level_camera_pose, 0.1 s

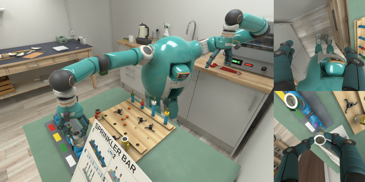R -237 459 407, -1 100 -2, 99 1 13, 22, tips 0 -20 145, 12 19 146, -12 19 146. L 460 304 775, 0 100 0, -94 0 -34, 126, tips 0 75 145, 12 -74 147, -12 -74 147. Base. Camera 635, 1 53 84, 100 -2 0
R441615352499600498599501513022t500500500i500500500m500500500 L615576444500600500406500466126t500500500i500500500m500500500 B500500500

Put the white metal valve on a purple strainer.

R440615353499600498599501514007t500515495i500490497m500487496
